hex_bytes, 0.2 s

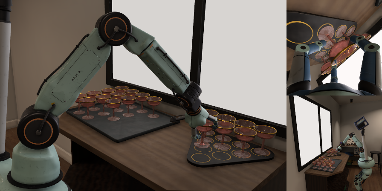R 250 469 1122, 34 76 55, 41 -65 65, 79, tips 0 -32 147, 47 27 147, -48 27 148. Base. Camera 581, 0 28 96, 100 -2 0

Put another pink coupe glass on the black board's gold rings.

8037E68898008008008C7800800800800800800800800800800800800
